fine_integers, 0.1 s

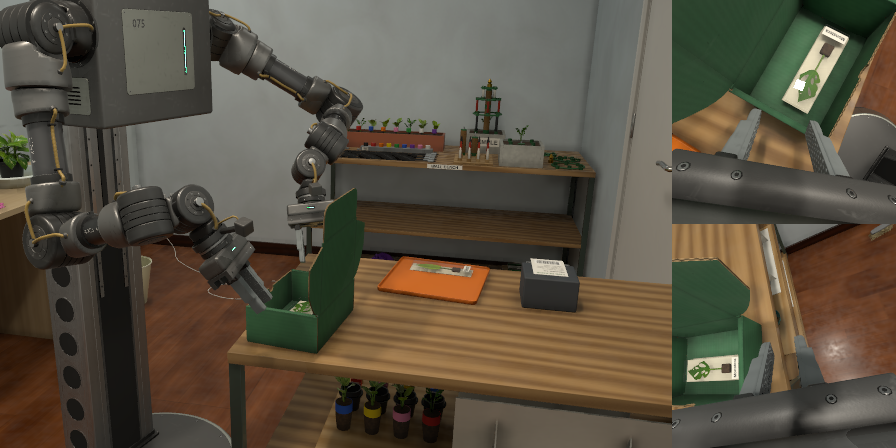R 512 -206 895, 54 27 -80, 23 -96 -16, 26. L 454 111 876, 31 -38 -87, -90 -42 -14, 53. Base. Camera 1110 -1116 1350, -43 86 -28, 89 45 2
51197,-20587,89490,-27700,-2552,-8696,2552,45382,11114,87575,24231,-16068,7256,5310,0,0,0

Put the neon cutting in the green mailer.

51186,-20617,89491,-27702,-2543,-8696,2552,44378,16867,87275,25598,-14118,7420,5009,-5,1,-2
